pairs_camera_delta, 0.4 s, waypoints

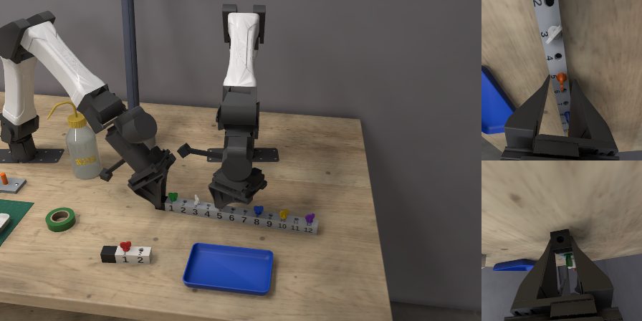R -194 94 1077, 59 73 34, 22 -55 81, 25. L -43 90 1038, -1 83 56, 54 -47 70, 32. Camera 710, 1 -82 -57

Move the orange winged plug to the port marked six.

R: rotation rx=+0.0 ry=+0.0 rz=+0.0 grip=-10 | L: position x=-1 y=+0 z=-1 rotation rx=-1.0 ry=+42.3 rz=+28.6 grip=-1
